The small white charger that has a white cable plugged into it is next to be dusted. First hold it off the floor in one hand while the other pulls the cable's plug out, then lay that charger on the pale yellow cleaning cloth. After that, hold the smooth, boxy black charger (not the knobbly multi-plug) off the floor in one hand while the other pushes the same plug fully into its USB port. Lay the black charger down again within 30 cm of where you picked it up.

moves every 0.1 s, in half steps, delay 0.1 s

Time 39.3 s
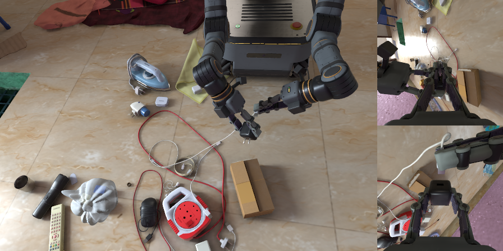C556 R528670357550580465564440453045e510649453 L538665373429567522568574495006e598647437

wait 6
L494500495499498502500
L488502489496496502500
L488502483
L489504482497496500500
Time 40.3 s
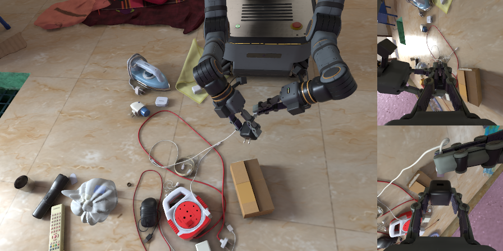C556 R528670357550580466564440453045e510649454 L537665371428566521567574495006e597646436

L492502484
L494502488
hold
hold
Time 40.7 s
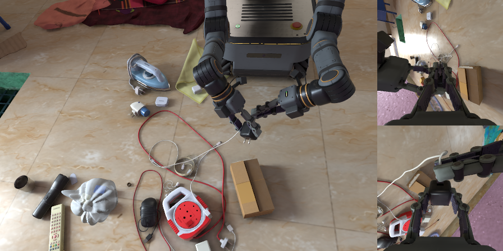C556 R528670357550580466564440453045e510649454 L535666369428567520567574496006e597645435

hold
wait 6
L498500493
L497500488
L495502484
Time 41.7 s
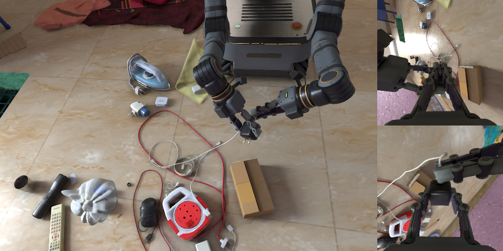C556 R528670357550580466564440453045e510649454 L535666368428567520567574496006e597644434

L495502486
hold
hold
hold
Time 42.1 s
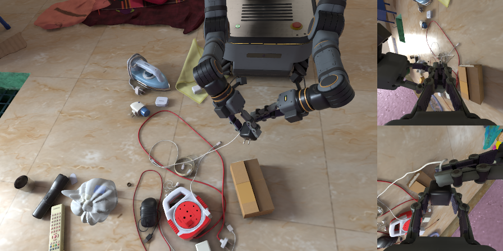C556 R527670356549580465564440453045e510649453 L535666367428566520567574496006e597642433

hold
L496502492
L494504485
L491504478
L491506478
L493504480
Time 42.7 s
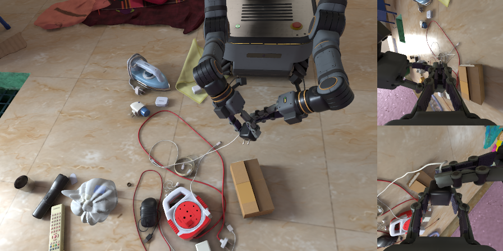C556 R527671356549580465564440453045e510649453 L534667365428566521567574496006e597640431

hold
hold
L497500490
L501498498
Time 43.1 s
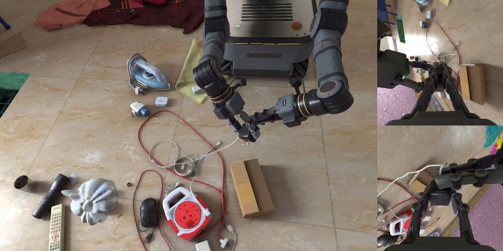C556 R527671355548580464564440453045e509649453 L533667364428566522567574495006e597638429

L504496508
L506494512
L505494514
L504496511
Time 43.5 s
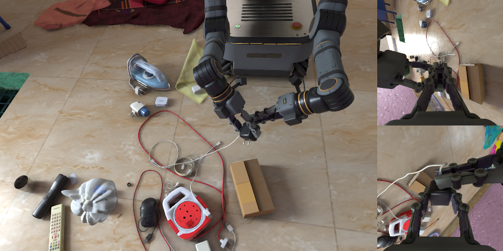C556 R527670357550580465565439453045e510649454 L534667365428567520567574496006e597641432

hold
hold
hold
L500498503500502500528
L500498500
